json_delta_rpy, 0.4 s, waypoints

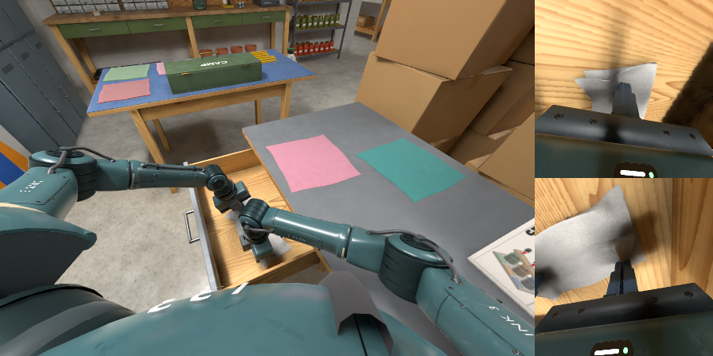R 353 135 677, 2 0 -100, -75 -66 -1, 2. L 489 242 670, 22 -26 -94, 62 -70 34, 0. Base. Head 18 46. Camera 106 25 1281, 66 22 -72, 31 -95 0

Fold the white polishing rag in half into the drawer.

{"right": {"position": {"x": -0.6, "y": -0.4, "z": -0.4}, "rotation": {"roll": 0.0, "pitch": 0.0, "yaw": -0.5}, "grip": 0.25}, "left": {"position": {"x": -0.2, "y": 1.8, "z": -1.9}, "rotation": {"roll": 0.2, "pitch": 0.1, "yaw": 0.1}}, "base": {"forward": 0.0, "left": -0.1, "turn_left": 0.0}}
